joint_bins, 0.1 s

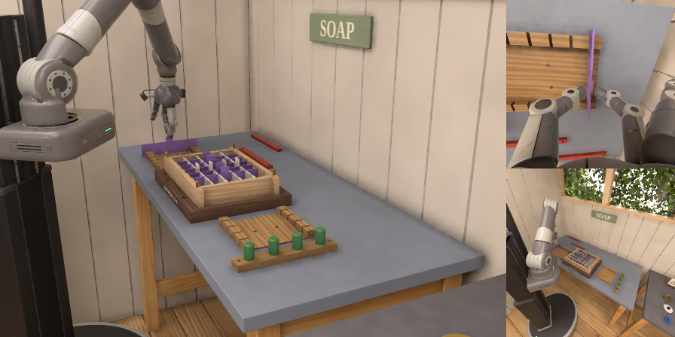R joints -61 43 25 97 -31 47 -45, 146 588 96, -7 8 -99, -59 80 10, 14, tips 0 -20 176, 30 125 157, 0 17 178, -30 125 157. Torso joints 799. Base. Camera 886 -1234 575, -21 93 -31, 98 22 -2

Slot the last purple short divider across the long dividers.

127 130 127 128 128 125 129 23 128 128 128 128 128 128 128 128 128 128 128 128 128 128 128 128
